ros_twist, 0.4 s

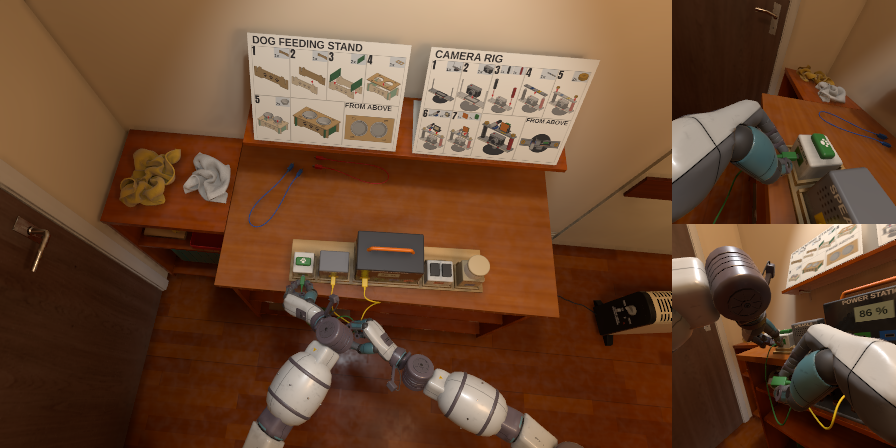R 847 -149 778, 35 75 -56, 90 -10 43, 4, tips 22 39 153, 24 72 155, 9 56 79. L 1037 -69 808, 68 -28 -67, -33 -94 6, 0, tips 21 -46 152, 24 -73 154, 9 -56 78. Base. Camera 677 -56 2181, 36 -12 -93, -31 -95 1

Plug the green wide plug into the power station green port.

right_twist: {linear: {x: 0.000, y: 0.000, z: 0.000}, angular: {x: 0.00, y: 0.00, z: 0.00}}
right_gripper: {position: 0.000}
right_thumb: {thumb_x: 0.000, thumb_y: 0.000, thumb_z: 0.000}
right_index: {index_x: 0.000, index_y: 0.000, index_z: 0.000}
right_middle: {middle_x: 0.000, middle_y: 0.000, middle_z: 0.000}
left_twist: {linear: {x: 0.003, y: 0.001, z: -0.002}, angular: {x: 0.00, y: 0.00, z: 0.00}}
left_gripper: {position: 0.000}
left_thumb: {thumb_x: 0.000, thumb_y: 0.000, thumb_z: 0.000}
left_index: {index_x: 0.000, index_y: 0.000, index_z: 0.000}
left_middle: {middle_x: 0.000, middle_y: 0.000, middle_z: 0.000}
cmd_vel: {linear: {x: 0.000, y: 0.000}, angular: {z: 0.000}}
